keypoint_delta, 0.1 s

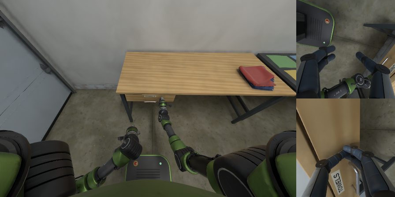R 132 823 576, -1 50 87, -3 86 -50, 0, tips 0 -3 144, 12 3 146, -12 2 146. L -89 697 183, 0 98 18, -21 -17 96, 51, tips 0 35 146, 12 -33 147, -12 -33 147. Base. Head 0 54. Camera 1534, 0 81 58, 100 0 0

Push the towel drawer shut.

R500499507500500500500500500t500500500i500497498m500498499 L500500500501501496499499505t500500500i500500500m500500500 B500500500 E499500
